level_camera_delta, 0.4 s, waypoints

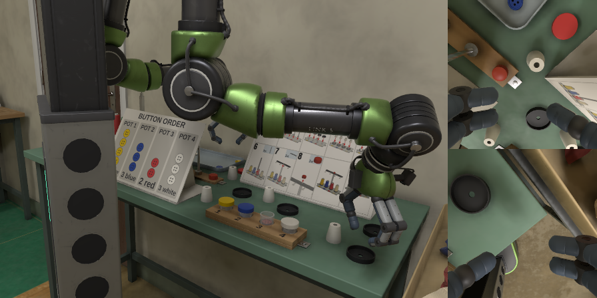R 277 334 610, 1 100 -4, 30 -5 -95, 49, tips 0 -34 130, 12 33 132, -12 33 132. L 26 304 1141, -4 100 -7, 100 4 1, 44, tips 0 31 129, 12 -30 131, -12 -30 130. Base. Camera 429, 1 27 96, 100 -3 0

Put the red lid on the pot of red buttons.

R500500500500500500501t500500500i500500500m500500500 L530547573500453500500t500499500i500500500m500500500 B500500500
